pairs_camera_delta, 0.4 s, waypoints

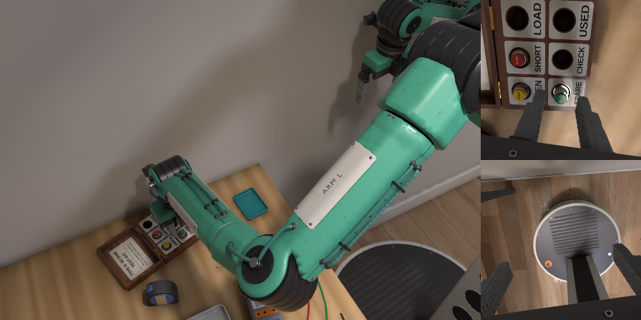R 337 -172 1193, 1 63 78, 84 -43 34, 110. L -144 163 1188, 0 62 78, 84 -43 34, 34. Camera 1085, -1 -63 -78

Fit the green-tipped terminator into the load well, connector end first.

R: position x=+0 y=+0 z=+0 rotation rx=+0.0 ry=-0.1 rz=+0.1 | L: position x=+1 y=+13 z=+15 rotation rx=+0.0 ry=+0.0 rz=+0.1
